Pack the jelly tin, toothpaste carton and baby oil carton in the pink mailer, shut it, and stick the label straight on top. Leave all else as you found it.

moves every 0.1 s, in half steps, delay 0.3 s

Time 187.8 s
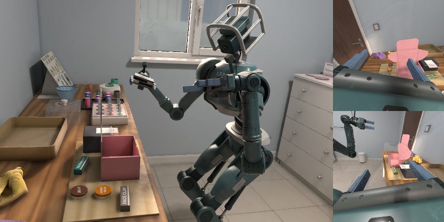C519 R476583592508507401405469490110e524634652 L522552468405507469474537589110e589622480

hold
R500496500 L500496500
R500484500e500484500 L500484500e500484500
R500468500e500468500 L500468500e500468503
R500454500e500456500 L500454500e500456500
R500448500e496452499 L500448500e499446492
R500448500e494452501 L500448500e499446492
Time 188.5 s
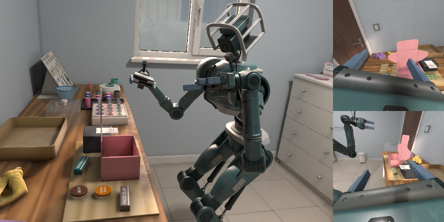C519 R476581592508507401405469490110e524633652 L522549468405507469474537589110e589620479

R500454500e499456502 L500454500e500454497
R500456500e500458500 L500456500e500456500
R500458500e501458498 L500458500e499458502
R500460500e503458500 L500460500e500460503
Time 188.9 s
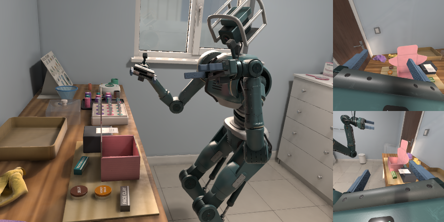C519 R476570592508507401405469490110e523623652 L522539468405507469474537589110e588610478

R500458500e502458501 L500458500e502458501
R500458500e502458501 L500458500e500458500
R500466500e506462499 L500464500e499466507
R500480500e508472499 L500480500e501480511
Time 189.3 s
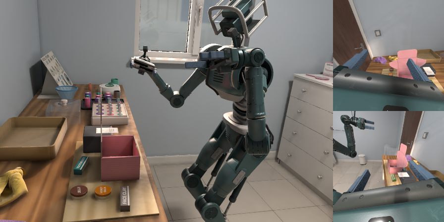C519 R476562592508507401405469490110e523614652 L522530468405507469474537589110e588601478

hold
hold
hold
hold
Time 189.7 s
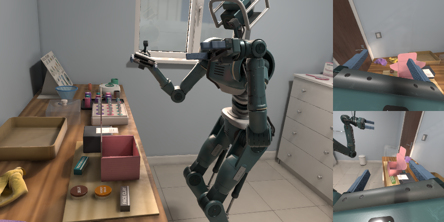C519 R476555592508507401405469490110e524606652 L522524468405507469474537589110e589594479

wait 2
R498500499502502504500
R495502493504502508500
R490506490507504514500
R485508487512508517500
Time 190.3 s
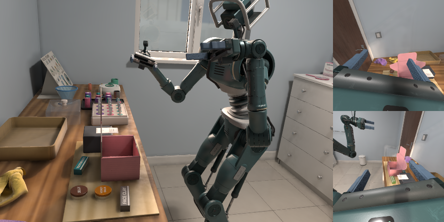C519 R476556592508507401405469490110e524606652 L522524468405507469474537589110e589594480

R480510486514510524500
R477510484517510532500
R473512483521512538500
R467512483524514543500
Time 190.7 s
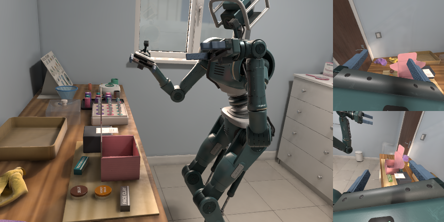C519 R474557590504513401408461491110e523605653 L522524468405507469474537589110e589594480

R462512484528514551500
R456510487531514560500e480478525
R454506490535514565500
R449498496538514570500
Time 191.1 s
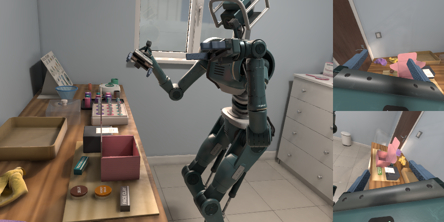C519 R469559586490526404421440492110e520603654 L522524468405507469474537589110e589594480

R445488501540512577500
R441474506544512585500
R440456510547512594500
R443434513548512602500e475464534
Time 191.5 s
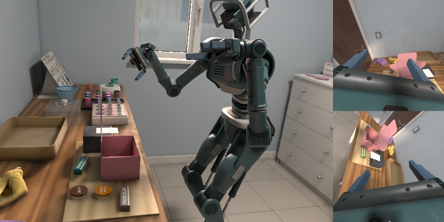C519 R459560584466538414454414479110e516598659 L522524468405507469474537589110e589594480

R450410513549512610500e478460539
R464384512550512619500e480458540
R489366507549508626500e484458541
R516362500548506628500e487458544
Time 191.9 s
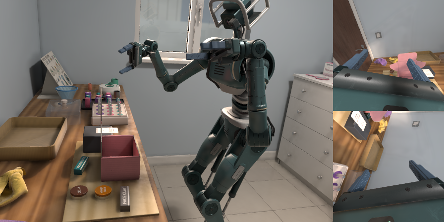C519 R447552586435530430512414451110e511592665 L522524468405507469474537589110e589594480

R543368492547504625500e490458544
R568382484546502621500e493460540
R589406477545500618500e497462539
R605434470548498618500
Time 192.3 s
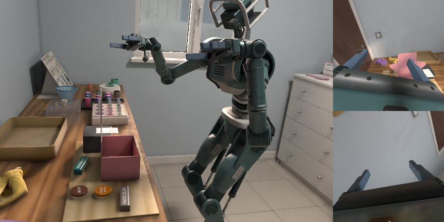C519 R444526587422486439562473427110e507582674 L522524468405507469474537589110e589594480

R616462466551496617500
R620496464551496614500
R619528466551492614500
R609560471552490610500
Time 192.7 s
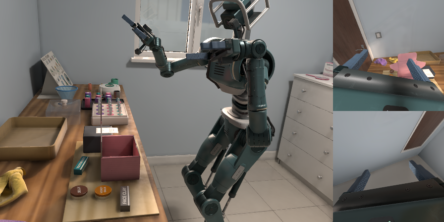C519 R461506582451452428550552431110e506574682 L522524468405507469474537589110e589594480

R598586482554488607500
R585608495555484603500
R566624511555480597500
R546636525555478590500
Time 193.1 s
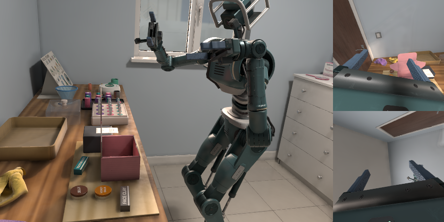C519 R485511575494460409489591460110e507566690 L522524468405507469474537589110e589594480

R531640541558478584500
R517638558558476577500
R503632572558474568500
R491620586557474560500
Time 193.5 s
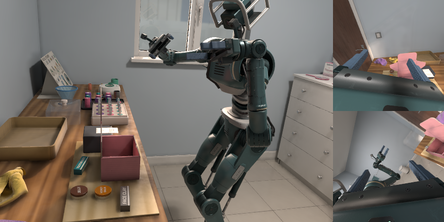C519 R499536577520504402431572489110e510559698 L522524468405507469474537589110e589594480

R485606594556474551500
R481594598555474543500
R480580600552476538500
R478566602549480532500
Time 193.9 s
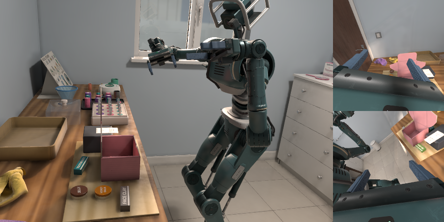C519 R501563592522553418405531495110e515553704 L522524468405507469474537589110e589594480

R479552597545482524500
R480540590542484519500e514484514
R484530583537486515500e512486510 L500500500
R487522572531488513500e512488510
